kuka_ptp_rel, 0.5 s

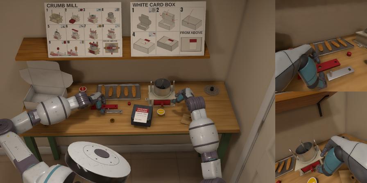R joints 92 32 -32 92 52 -69 64, 940 -128 972, 17 69 -71, 97 -25 -1, 19, tips 21 30 153, 22 85 155, 9 54 93. L joints 114 65 -82 107 55 -52 81, 836 304 843, 18 -39 -90, -93 -35 -3, 25, tips 24 -27 134, 25 -90 136, 9 -54 92. Torso joints 284. Base. Camera -400 -335 2303, 69 23 -69, 32 -95 1

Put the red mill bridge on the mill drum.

R: GRIP(19.1)
L: GRIP(17.7)
L: SET_thumb({thumb_x 0.1, thumb_y -5.1, thumb_z -0.9})
L: SET_index({index_x 0.5, index_y 7.5, index_z -0.4})
